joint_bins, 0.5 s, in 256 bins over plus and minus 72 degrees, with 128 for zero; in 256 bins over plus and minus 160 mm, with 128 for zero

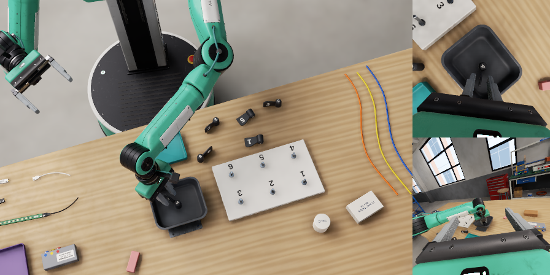R joints 23 18 5 137 -126 71 0, 551 -187 329, 77 63 -7, 62 -78 -10, 110. L joints 73 4 -73 51 -134 92 93, 786 69 48, 23 27 -93, 76 -65 0, 27. Torso joints 645. Camera 1344 182 1599, -43 1 -90, 14 99 -5

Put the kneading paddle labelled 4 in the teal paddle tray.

128 128 128 128 128 128 128 255 127 128 128 126 128 127 127 32 128
